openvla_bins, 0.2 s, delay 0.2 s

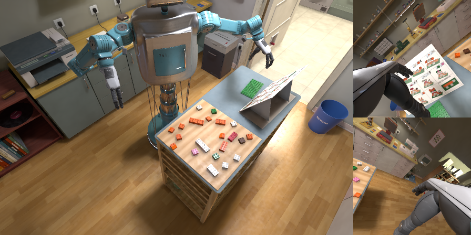R -253 -93 899, 1 60 80, 26 77 -58, 96, tips 15 -12 123, 21 106 124, 4 106 125. L 492 -330 1224, 0 60 80, -78 -50 38, 96, tips 15 10 124, 24 -101 125, 6 -104 125. Base. Camera 1099, -1 -61 -80

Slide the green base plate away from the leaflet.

128 128 128 128 128 128 255 128 128 128 128 128 128 128 128 128 137 137 163 128 128 128 164 128 124 128 128 129 128 128 135 128 128 128 128
